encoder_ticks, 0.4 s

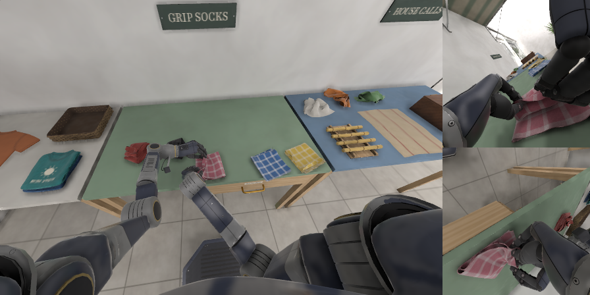R joints -83 21 45 84 -32 -64 -75, 458 52 848, 71 -45 -54, 6 81 -59, 0, tips 13 42 124, 22 51 126, 1 50 127, -13 47 122, -28 49 109. L joints 3 38 5 35 73 -84 -106, 558 30 848, 9 -62 -78, -11 77 -62, 0, tips 15 -37 124, 21 -51 126, 9 -51 127, -12 -47 122, -28 -49 110. Torso joints 637. Base. Camera 108 -8 1491, 61 -7 -79, -12 -99 0
1101,2283,2562,3005,1682,1316,1197,0,13,42,124,22,51,126,1,50,127,-13,47,122,-28,49,109,2077,2481,2110,2448,2882,1095,840,0,15,-37,124,21,-51,126,9,-51,127,-12,-47,122,-28,-49,110,637,0,0,2048

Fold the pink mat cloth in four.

1109,2302,2551,2959,1650,1325,1209,0,19,75,107,19,31,117,6,38,120,-13,48,122,-28,50,109,2092,2497,2116,2388,2889,1086,795,0,19,-70,109,19,-31,117,5,-38,120,-12,-47,122,-28,-49,110,637,0,0,2048
